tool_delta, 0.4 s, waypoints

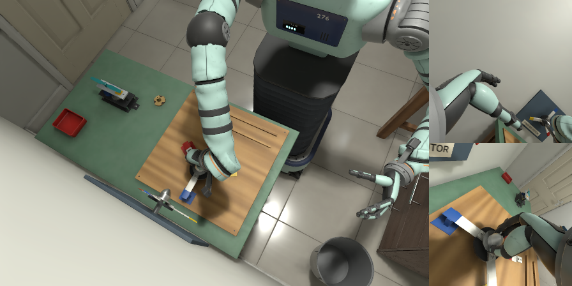R -139 811 256, 0 100 1, -81 0 59, 22, tips 12 21 104, 20 57 105, 4 55 105. L 261 689 139, -99 -12 1, -1 12 99, 81, tips 13 10 103, 18 -89 104, 3 -89 105. Base. Camera 867, -11 92 37, 99 11 0

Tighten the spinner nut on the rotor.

R502500501500501455504t501498500i500502500m500502500 L500500500 B500500500
